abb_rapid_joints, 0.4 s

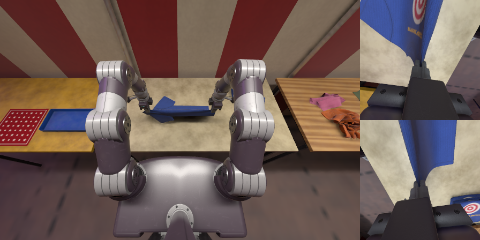R joints 4 50 14 87 0 29 -94, 505 -220 176, 1 0 -100, 100 0 1, 4. L joints 3 48 18 83 0 31 -93, 507 215 175, 0 0 -100, -100 -1 0, 4. Torso joints 853. Base. Head 0 60. Camera 11 0 912, 50 0 -87, 0 -100 0
T_ROB_R: MoveAbsJ [4.0,49.5,13.9,87.3,0.0,28.5,-93.8], vmax, fine, tool0;
T_ROB_R: g_MoveTo 4.0;
T_ROB_L: MoveAbsJ [3.4,48.1,18.0,83.3,0.2,30.7,-93.2], vmax, fine, tool0;
T_ROB_L: g_MoveTo 4.1;
Set_torso [853.4];
Set_base [0.0,0.0,0.0];
Set_head [0.1,60.1];

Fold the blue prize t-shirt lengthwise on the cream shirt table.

T_ROB_R: MoveAbsJ [4.1,43.2,13.9,92.0,-0.1,30.4,-93.8], vmax, fine, tool0;
T_ROB_R: g_MoveTo 0.7;
T_ROB_L: MoveAbsJ [3.6,41.8,18.0,88.0,0.2,32.6,-93.3], vmax, fine, tool0;
T_ROB_L: g_MoveTo 0.0;
